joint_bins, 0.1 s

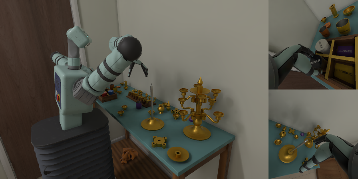R joints -35 139 87 129 145 -125 155, 359 -195 335, 0 -1 -100, 82 -57 1, 81, tips 13 -10 103, 18 89 104, 3 90 105. L joints 95 125 -120 127 57 -61 116, 335 547 72, 0 1 -100, -60 -80 -1, 42, tips 13 -10 104, 17 -65 105, 3 -64 105. Torso joints 205. Base. Camera -121 -992 580, 46 82 -33, 86 -51 -6

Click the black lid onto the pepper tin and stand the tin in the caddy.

128 128 128 128 128 128 128 255 128 128 128 128 128 128 128 128 128 128 128 128 128 128 128 128 142 128 135 128 128 123 128 128 124 128 128 128 128 128
